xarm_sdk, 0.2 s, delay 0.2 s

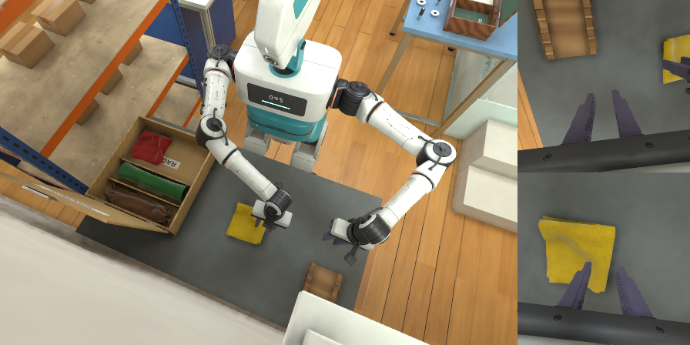R 489 82 849, 10 -16 -98, -1 99 -16, 43. L 474 318 943, -1 -26 -97, 0 -97 26, 30. Base. Camera 752 183 1983, -37 -16 -91, -35 94 -2
right.set_servo_cartesian([489.0, 81.6, 848.9, -170.9, 5.6, -178.4])
right.set_gripper_position(285)
left.set_servo_cartesian([473.9, 318.3, 942.7, 165.1, 0.6, -0.4])
left.set_gripper_position(199)
base.move(0.0, 0.0, 0.0)

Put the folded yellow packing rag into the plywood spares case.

right.set_servo_cartesian([490.0, 78.2, 827.8, -170.9, 5.7, -178.4])
left.set_servo_cartesian([474.2, 318.3, 942.4, 165.2, 0.6, -0.3])
base.move(0.0, -0.1, 0.0)
